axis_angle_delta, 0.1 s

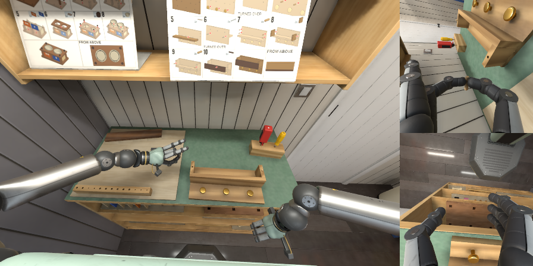R 261 -279 901, -1 0 -100, -20 98 1, 83, tips 0 -51 145, 23 50 147, 0 49 147, -23 50 147. L 527 117 1045, 33 -87 -38, -13 36 -93, 2, tips 0 12 129, 23 -91 139, 0 -8 130, -23 -92 138. Base. Head 2 47. Camera 134 3 1644, 68 3 -73, 4 -100 0

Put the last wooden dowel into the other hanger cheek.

right position: 0.0 0.0 0.0; gripper: 8.3; thumb: 0.0 0.0 0.0; index: 0.0 0.0 0.0; middle: 0.0 0.0 0.0; ring: 0.0 0.0 0.0
left position: 0.1 -0.3 -0.1; rotation: -0.56 0.62 0.56 9.5; gripper: 0.0; thumb: 0.0 -0.2 -0.2; index: 0.0 0.0 0.0; middle: 0.0 0.5 -0.3; ring: 0.0 0.0 0.0
base: 0.0 0.0 0.0
head: -0.1 0.0
